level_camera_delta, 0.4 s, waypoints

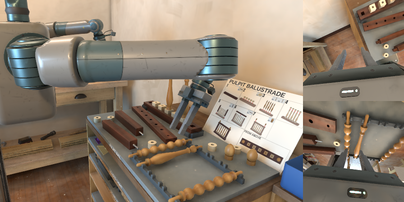R 109 366 818, -43 87 -24, 50 0 -87, 45. L -248 249 1393, 25 97 6, 26 0 -97, 60. Base. Camera 497, 1 30 95, 100 -3 0

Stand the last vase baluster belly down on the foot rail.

R505536469491500513501 L500500500500500500500 B500500500
